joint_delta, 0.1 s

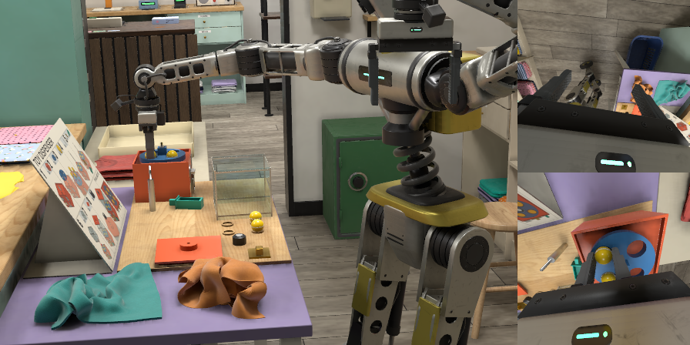R joints 79 76 -87 51 -87 82 -2, 390 -646 136, 0 0 -100, -40 -92 0, 30. L joints 168 67 -139 93 -63 115 -103, 340 420 444, 0 0 -100, 84 -54 0, 110. Torso joints 475. Base. Camera 1163 1461 697, -45 -85 -27, -88 47 -4

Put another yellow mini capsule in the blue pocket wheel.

R501494500490500506496510 B500500500
